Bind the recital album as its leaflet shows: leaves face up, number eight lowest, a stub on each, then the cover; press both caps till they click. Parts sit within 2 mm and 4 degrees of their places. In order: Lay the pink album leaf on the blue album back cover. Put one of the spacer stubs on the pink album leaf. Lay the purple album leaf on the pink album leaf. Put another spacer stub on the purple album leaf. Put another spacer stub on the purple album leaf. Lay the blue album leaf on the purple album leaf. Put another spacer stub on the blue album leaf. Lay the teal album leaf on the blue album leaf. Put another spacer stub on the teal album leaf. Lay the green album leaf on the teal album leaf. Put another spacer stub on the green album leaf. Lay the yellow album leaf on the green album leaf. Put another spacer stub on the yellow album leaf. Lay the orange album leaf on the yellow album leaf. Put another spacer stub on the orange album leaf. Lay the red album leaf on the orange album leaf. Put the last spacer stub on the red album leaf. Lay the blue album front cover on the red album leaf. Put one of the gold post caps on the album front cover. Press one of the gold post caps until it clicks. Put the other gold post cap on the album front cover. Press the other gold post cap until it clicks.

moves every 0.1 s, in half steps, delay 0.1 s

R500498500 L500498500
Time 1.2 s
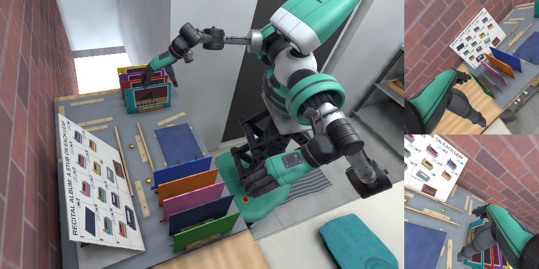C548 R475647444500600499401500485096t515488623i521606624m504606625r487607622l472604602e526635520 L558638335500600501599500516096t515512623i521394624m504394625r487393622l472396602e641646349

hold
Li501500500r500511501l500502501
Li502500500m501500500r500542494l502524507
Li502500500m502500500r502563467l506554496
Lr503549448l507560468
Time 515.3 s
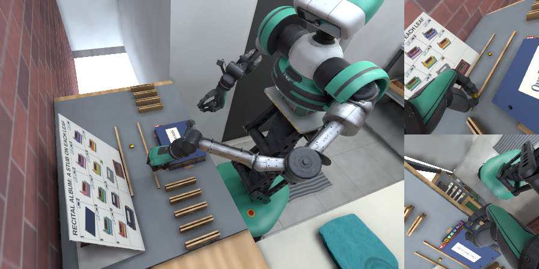C548 R517686461418547467541588522012t515533624i524560625m506560625r490541566l478539560e578672537 L483695384499600502599502487009t515467625i524445626m506442626r490458556l478459551e588639351

L555500555497484497500
L528506535499488499500
L510504516
hold
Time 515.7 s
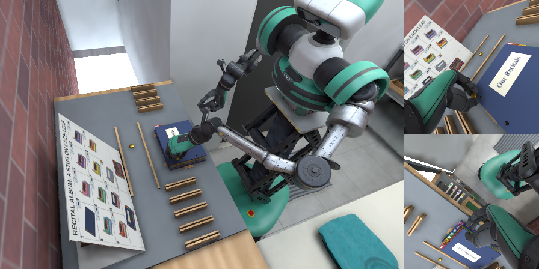C548 R517686461418547467541588522012t515533624i524560625m506560625r490541566l478539560e578672537 L497694396499600500600501499009t515468625i524445626m506442626r489458556l478459551e593643349

L501498499500500497500
hold
L501498501
hold
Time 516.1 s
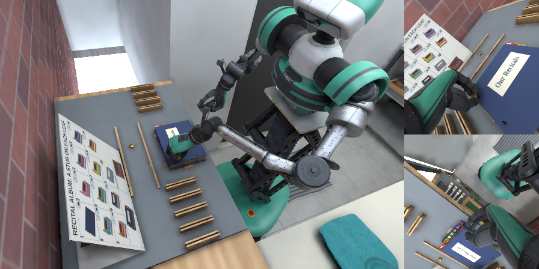C548 R517686461418547467541588522012t515533624i524560625m506560625r490541566l478539560e578672537 L497694396500600500600500499009t515468625i524445626m506442626r489458556l478459551e593643349

hold
hold
L499508501500500503500
L500518503
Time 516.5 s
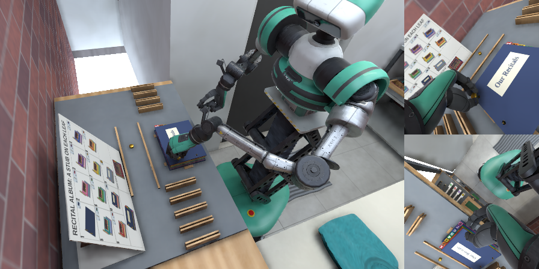C548 R517686461418547467541588522012t515533624i524560625m506560625r490541566l478539560e578672537 L497694396500600500600500499009t515468625i524445626m506442626r489458556l478459551e593643349

L501518504500500503500e503506503
L500512503t500486496r500499500
hold
L500502500
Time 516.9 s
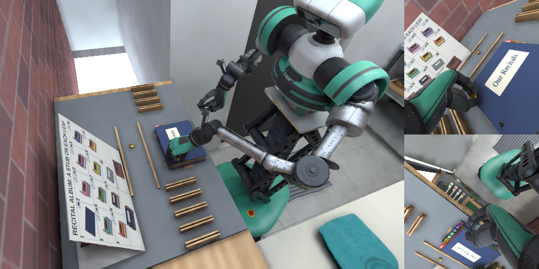C548 R517686461418547467541588522012t515533624i524560625m506560625r490541566l478539560e578672537 L497698397498600500600502499009t514468625i524445626m506442626r490457556l478459551e594644349

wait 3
Lt500493498i499503499m500504498
Lt501500500i500500501m500501500
Lt500501500i500499500m500499500
Lt500501500i500498500m500498500
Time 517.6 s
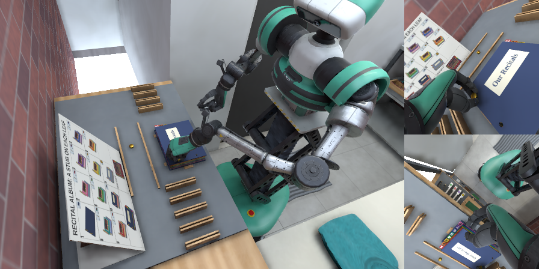C548 R517686461418547467541588522012t515533624i524560625m506560625r490541566l478539560e578672537 L497698397498600500600502499011t514469625i524444626m506442626r490457556l478459551e594644349

Lt500501500i500498500m500497500
Lt500502500i500497500m500497500
Lt500506499i500492499m500494499r500502503l500501501
Lr500503504l501502505
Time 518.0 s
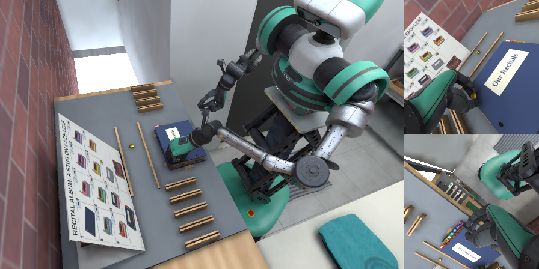C548 R517686461418547467541588522012t515533624i524560625m506560625r490541566l478539560e578672537 L497699397498600500600502499015t514470625i524442626m506439626r490457556l478459551e594644349

Lt501502499i499495500m500497500r500502507l500501504
Lt501498500l500501502
L499488499m501500500r500500504l500500502
L496470498t500498500
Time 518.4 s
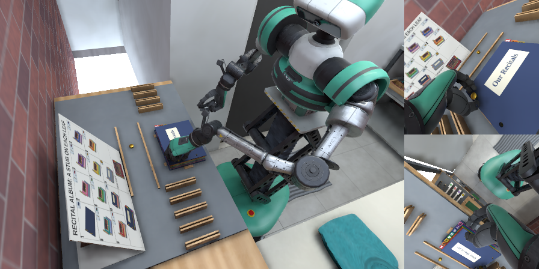C548 R517686461418547467541588522012t515533624i524560625m506560625r490541566l478539560e578672537 L497699397498600500600502499025t515474624i524434626m506434625r490460563l478460555e594644350

L486468497499500499500r500500502l501500502
L470486495500500497500t500499500l501500502
L470498495502500496500
Ll500500502
